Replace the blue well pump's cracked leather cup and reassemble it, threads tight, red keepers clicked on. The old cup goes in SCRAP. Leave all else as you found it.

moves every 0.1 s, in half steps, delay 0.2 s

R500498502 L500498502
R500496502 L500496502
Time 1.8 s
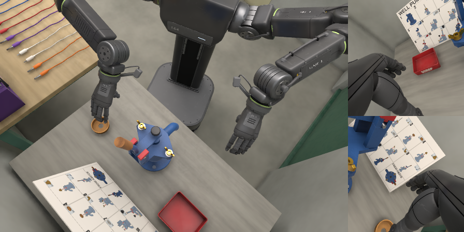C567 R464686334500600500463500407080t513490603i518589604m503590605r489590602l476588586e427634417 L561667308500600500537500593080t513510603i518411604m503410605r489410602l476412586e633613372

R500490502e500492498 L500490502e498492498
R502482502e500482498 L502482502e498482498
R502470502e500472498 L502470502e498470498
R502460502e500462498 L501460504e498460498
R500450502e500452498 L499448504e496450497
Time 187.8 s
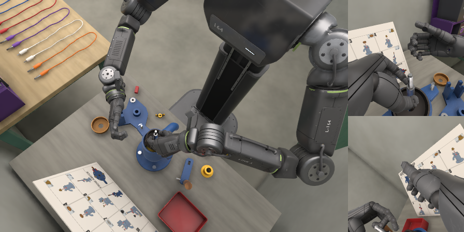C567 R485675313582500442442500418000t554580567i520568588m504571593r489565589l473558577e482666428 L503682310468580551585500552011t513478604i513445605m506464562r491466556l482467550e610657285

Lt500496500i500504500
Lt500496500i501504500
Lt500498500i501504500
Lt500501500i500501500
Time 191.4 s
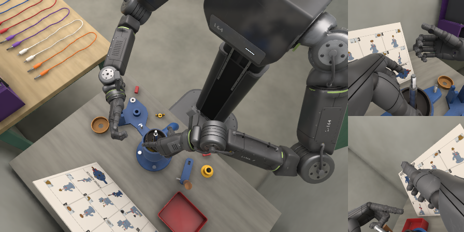C567 R485675313582500442442500418000t554580567i520568588m504571593r489565589l473558577e482666428 L504681309460579547577501563060t512510603i512412604m506464562r492466556l482467550e613661289

L507510507503452507500
L507510507503452507500
L507510507503452507500
L505510507502452509500e491544572
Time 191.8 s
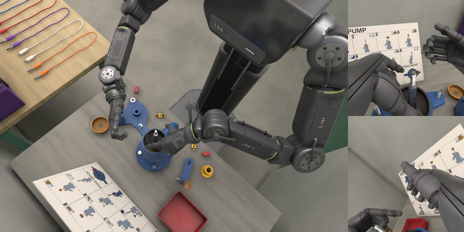C567 R485675313582500442442500418000t554580567i520568588m504571593r489565589l473558577e482666428 L504683309447576537559502581060t512510603i512412604m506464562r492466556l482467550e614670299

L505510507502450509500e487540573
L505512507503450507500
L506510509503452507500
L506510509503452507500e478536598
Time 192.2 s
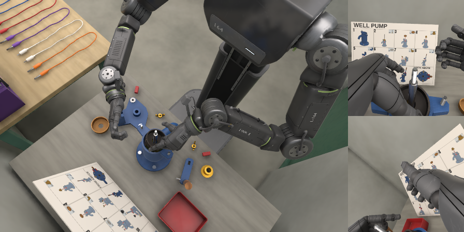C567 R485675313582499442442500418000t554580567i520568588m504571593r489565589l473558577e482666428 L504685310436573522535503594060t512510603i512412604m506464562r492466556l482467550e612677311

L506510509503452507500e476534607
L505510507503452507500e474528609
L505510507503454507500e472520609
L503508507501460506500e471512600
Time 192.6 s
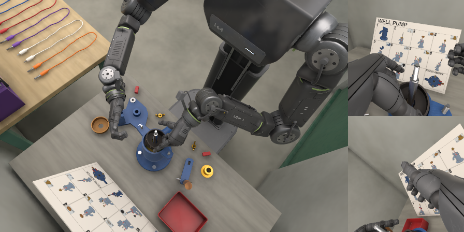C567 R485675313582499442442500418000t554580567i520568588m504571593r489565589l473558577e482666428 L505686310429570505508501600060t512510603i512412604m506464562r492466556l482467550e609682327

L503506505501468504500e476508585
L503504505500478502500
hold
hold
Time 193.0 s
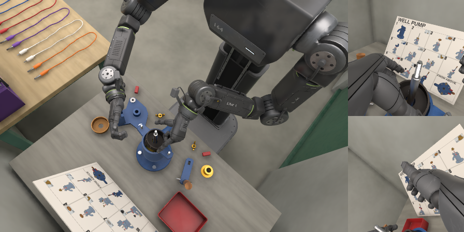C567 R485675313582499442442500418000t554580567i520568588m504571593r489565589l473558577e482666428 L505687311428568490487500599060t512510603i512412604m506464562r492466556l482467550e605684341

hold
hold
hold
hold
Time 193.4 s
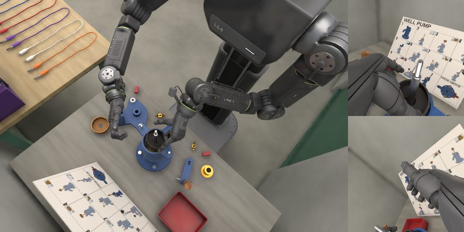C567 R485675313582499442442500418000t554580567i520568588m504571593r489565589l473558577e482666428 L505688311428568488483500599060t512510603i512412604m506464562r492466556l482467550e604684342

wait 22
L502502500e500500512
L502508500e500500520
L500516500e501498527
L500524500e504498525
L498528500e503498517
L498530500
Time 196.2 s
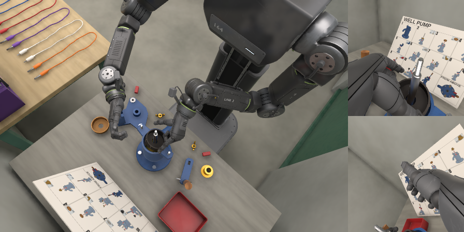C567 R485675313582499442442500418000t554580567i520568588m504571593r489565589l473558577e482666428 L505689311428568488483500599060t512510603i512412604m506464562r492466556l482467550e604684346

L498524500
L500518498
hold
hold
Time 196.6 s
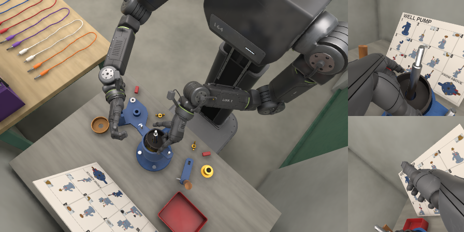C567 R485675313582499442442500418000t554580567i520568588m504571593r489565589l473558577e482666428 L504694311428568487483500599060t512510603i512412604m506464562r492466556l482467550e605684347

L502500500
Lt500492501i500503501
Lt500490501i500505501
Lt500491501i500505501
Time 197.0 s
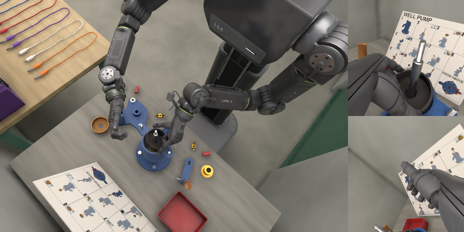C567 R485675313582499442442500418000t554580567i520568588m504571593r489565589l473558577e482666428 L504695311428568487483500599058t513509603i512413604m506464562r492466556l482467550e605684347

Li500503500
Lt500491501i500506501m500500499r500500499
Lt500483501i500513502m500500497r500500497l501499498
Lt501476501i501519502
Lm500500497
Lm500500497r500500498l500500498
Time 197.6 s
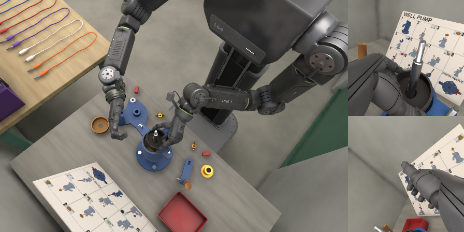C567 R485675313582499442442500418000t554580567i520568588m504571593r489565589l473558577e482666428 L504695310428568487483500599048t512502604i513419606m506464561r492466554l482467549e605684347

Lt501478500i500515501r500500498
Li500513501m500500497r500500498l500500498
hold
Li500512501m500500497r500500498l501499498
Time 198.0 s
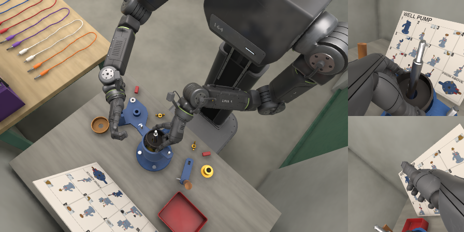C567 R485675313582499442442500418000t554580567i520568588m504571593r489565589l473558577e482666428 L504695311428568488483500599045t512502604i513423607m506464557r492466551l482466546e605684347

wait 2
L502496500m500499498r500499498l500500498
L502492500
L502486500
L504480501
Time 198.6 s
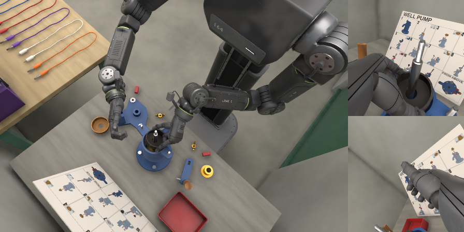C567 R485675313582499442442500418000t554580567i520568588m504571593r489565589l473558577e482666428 L504695311428568488483500599046t512501604i513423607m506463553r492465548l482466543e605684347

L504476501
L504474501t502478500r500499499l500499500
L502478500
L502484500
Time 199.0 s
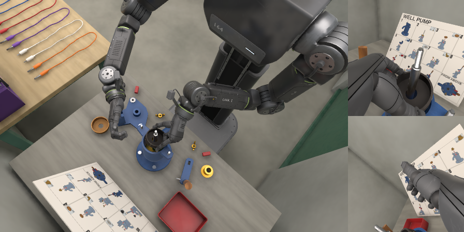C567 R485675313582499442442500418000t554580567i520568588m504571593r489565589l473558577e482666428 L504691311428568488483500599046t513501604i513423607m506463553r492465548l482466543e604684347

hold
hold
hold
L502498498
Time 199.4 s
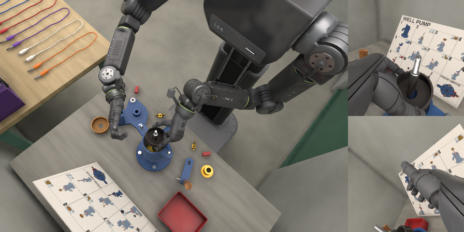C567 R485675313582499442442500418000t554580567i520568588m504571593r489565589l473558577e482666428 L504690311428568488483500599046t513501604i513423607m506463553r492464547l482465543e603683348

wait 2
L502498500
L502498500502502500500
L502494500502506500500
L504492499500512500500
L505484495500522498500
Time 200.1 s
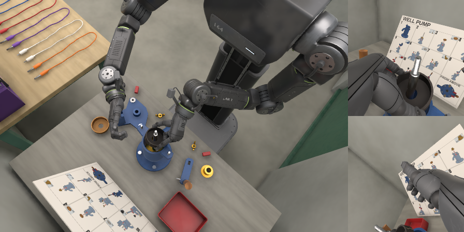C567 R485675313582499442442500418000t554580567i520568588m504571593r489565589l473558577e482666428 L504689311428568488484500599046t513501604i513423607m506463553r492464547l482465543e603684347

L505478493499534496500
L504470491499542494500e519500428
L503462492499548494500e518496416
L501452492499548494500e508492410
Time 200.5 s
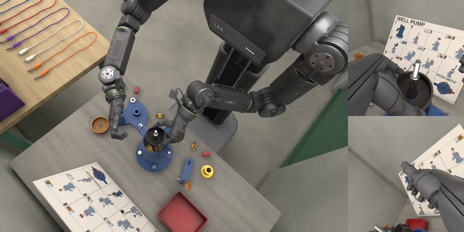C567 R485675313582499442442500418000t554580567i520568588m504571593r489565589l473558577e482666428 L504687310428569498497500600046t513501604i513423607m506463553r492464547l482465543e606684341

L499444494498550491500
L499436494496550491500
L497434495496550491500t501477500i500511501
L497432495496548489500
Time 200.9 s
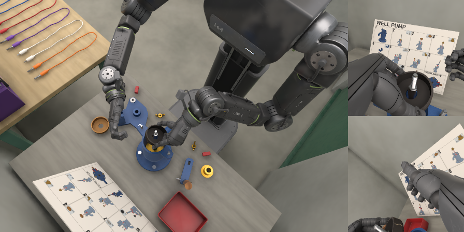C567 R485675313582499442442500418000t554580567i520568588m504571593r489565589l473558577e482666428 L504680309433573516524500597046t513501604i513423607m506463553r492464547l482465543e607682326

L497432495496548489500e471464403
L498434491494548489500e479448382
L504444480494546491500e493432371
L517466454492540488500e522418368
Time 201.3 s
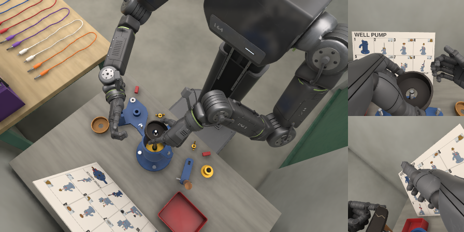C567 R485675313582499442442500418000t554580567i520568588m504571593r489565589l473558577e482666428 L503669309444577531549501587046t513501604i512423607m506463553r492464547l482465543e603677310

L528488426492534488500e551406375
L541508400490526488500e578396386
L550520383490522490500e585404412
L554528374488520490500e580422440
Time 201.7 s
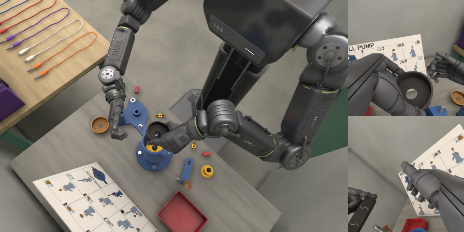C567 R485675313582499442442500418000t554580567i520568588m504571593r489565589l473558577e482666428 L506664302457582538567501574046t513501604i512423607m506463553r492464547l482465543e609663290

L554532372488520490500e565446465
L554532372488520490500e551456477
L552534373488520490500
L551540379488518490500
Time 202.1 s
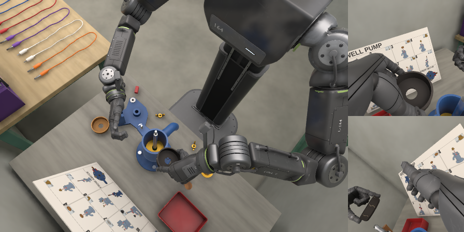C567 R485675313582500442442500418000t554580567i520568588m504571593r489565589l473558577e482666428 L514669281467587537576501565045t513501604i512423607m506463553r492464547l482465543e621652282

L547548391487518492500
L539564408489514492500
L532578427491512494500
L524598449493508495500
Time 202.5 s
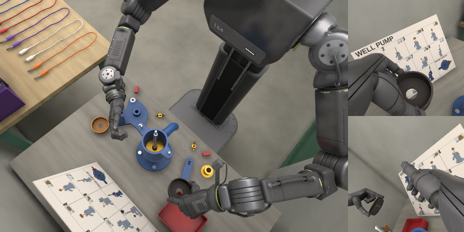C567 R485675313582500442442500418000t554580567i520568588m504571593r489565589l473558577e482666428 L523676262476591535583500556045t513501604i512423607m506463553r492464547l482465543e625647280

L516614468
L509628483496502497500
L505636495
L502642500
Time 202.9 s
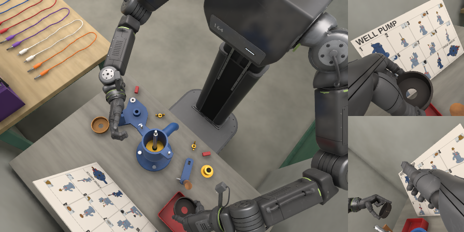C567 R485675313582500442442500418000t554580567i520568588m504571593r489565589l473558577e482666428 L526693253480592533585500552045t513501605i512423607m506463553r492464547l482465543e623651282

L501642504
L501636504t500477500i501510501
L501628506
L501608504
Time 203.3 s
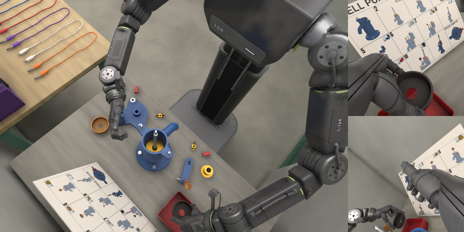C567 R485675313582500442442500418000t554580567i520568588m504571593r489565589l473558577e482666428 L527715252480592533585500552045t513501605i512423607m506463553r492464547l482465543e617659287

L499588504
L500566502
L500550502498500500500
L502534502
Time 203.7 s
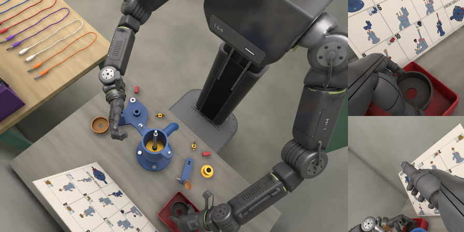C567 R485675313582500442442500418000t554580567i520568588m504571593r489565589l473558577e482666428 L527733252480592533585500552046t512501604i513423607m506463553r492464547l482465543e609664292

L502522502t502483501i500508501
Lt501494501i500502501
Lt499500500i500499500
Lt499501500i500498500
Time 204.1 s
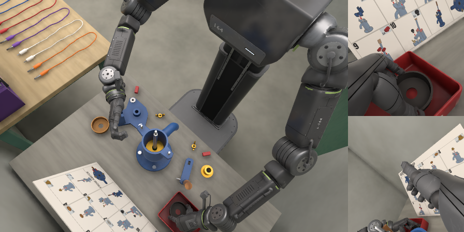C567 R485675313582500442442500418000t554580567i520568588m504571593r489565589l473558577e482666428 L527739252480593532585500552046t513501604i513423607m506463553r492464547l482465543e605665293

Lt499501500i500498500
Lt500502500i500498499
Li500499500
hold
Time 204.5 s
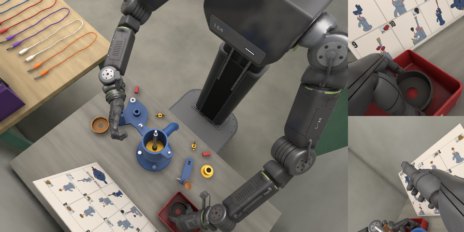C567 R485675313582500442442500418000t554580567i520568588m504571593r489565589l473558577e482666428 L527740253481593532585500552051t512504604i513419606m506463553r492464547l482465543e605666293

Lt500503500i500497500m500501504r500502502l500501501
Lm500500505r500501505l501503503
Lm500500505r500501505
Lm500500503r500500503
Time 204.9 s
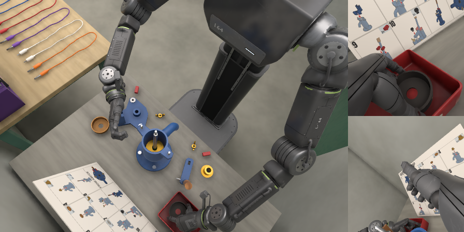C567 R485675313582500442442500418000t554580567i520568588m504571593r489565589l473558577e482666428 L527740253480593532585500552053t512507604i513418606m506463554r492466548l482465543e605666293

Ll500500501
hold
hold
R495498507503500505500 L502490502l500499501
R483498515507502507500 L502480502
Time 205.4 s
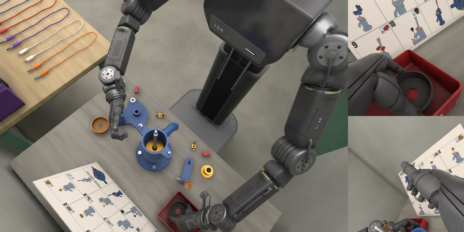C567 R485675313582500442442500418000t554580567i520568588m504571593r489565589l473558577e482666428 L527740253480593532585500552055t512508604i513418606m506463559r492466552l482467546e605666293

R466498532513504517500 L502460500
R449498545520504524500 L502440500498500502500i499497499m500500502r500500502l500500501
R435498555525506531500 L502420500492494511500m500500503l500500501e562480485
R428498560528506534500 L504408503486490522500i500496499l500500501e579482492
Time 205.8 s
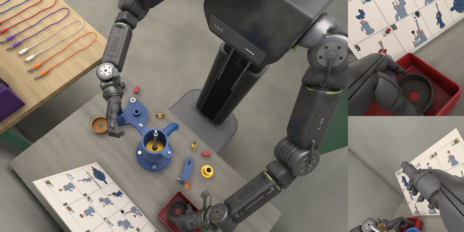C567 R480676317580509441441501419000t554580567i520568588m504571593r489565589l473558577e478662433 L527735252480593532585500552055t512508604i513418606m506463559r492466552l482467547e609664292

R425498564530506536500 L507410505482484533500t501500500i500497499m500500502r500500502l500500501e584488505
R425498564530506536500 L507416507479482539500l500500501
R425498564530506536500 L507420507478482543500l500500501
R425500564530506536500 L507420507476482542500l500500501
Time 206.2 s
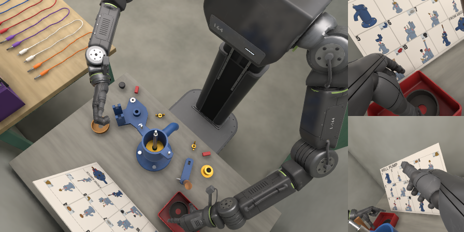C567 R468676326574534442438502422000t554580567i520568588m504571593r489565589l473558577e468647441 L527720252465591521580517558056t513508604i513414605m506463562r492466555l482467548e622662292

R425500564530506536500 L504406509478482541500
R425500564530506538500 L507390507479484537500l501500501
R428500562530506536500 L509378508487488528500
R428504560530506536500 L516380511495494515500
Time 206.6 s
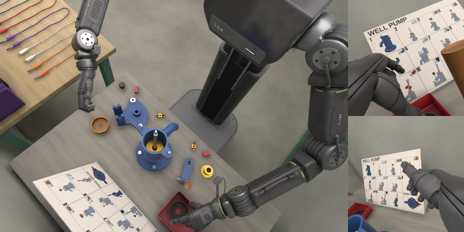C567 R455677336563557447435502424000t554580567i520568588m504571593r489565589l473558577e464634446 L527706253445583506568541561056t513508604i513414605m506463562r492466555l482467549e631664299

R435518553527506531500 L528396523508500503500
R445536545523506529500 L544416537519504495500
R461564534517504519500e499502496 L561438554532508490500e566458496
R478590522512502514500e499524484 L575458569539512487500
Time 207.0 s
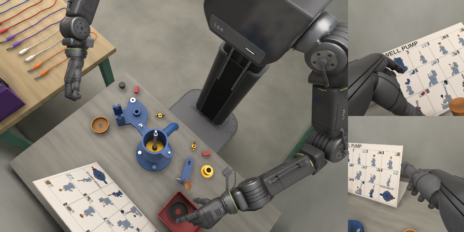C567 R444680345549575455432501427000t554580567i520568588m504571593r489565589l473558577e463627449 L530688256440580505564544563056t513508604i513414605m506463562r492466555l483467550e638664302

R490612512 L583472578545516486500
R497628506 L588482583547518486500
R500634502 L592484586547520488500
R502636502 L594486586547520490500e580408507
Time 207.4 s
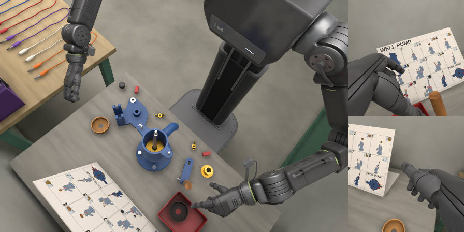C567 R440697348544580459432500427000t554580567i520568588m504571593r489565589l473558577e463633446 L543682268447580528571524566056t513508604i513414605m506463562r492466555l483467550e651653301

R502634502 L592486586544520494500e571428525
R504626503 L587488581541518497500
R504602503 L569490566531512500500
R504572503 L551492546522508502500
